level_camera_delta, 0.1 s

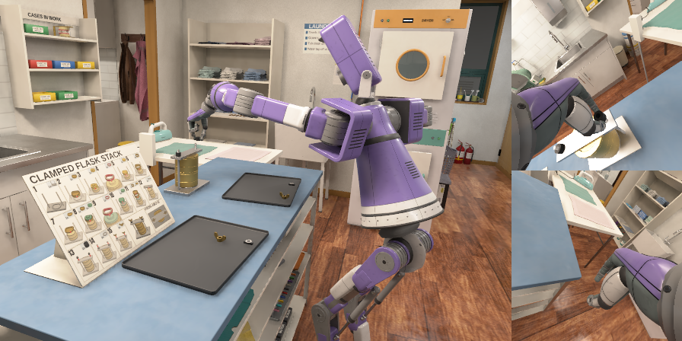R 442 432 1854, 0 100 0, -48 0 88, 18, tips 14 23 124, 15 70 125, 7 43 74, -10 40 66. L -246 317 1594, 0 100 0, 93 0 -36, 8, tips 16 -30 124, 15 -62 125, 6 -44 66, -10 -42 58. Base. Camera 536, 1 28 96, 100 -4 0

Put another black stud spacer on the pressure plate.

R500499500500500500499t500501500i500500500m500500500r500500500 L490507501501498501492t501491498i501509498m500500499r500499498
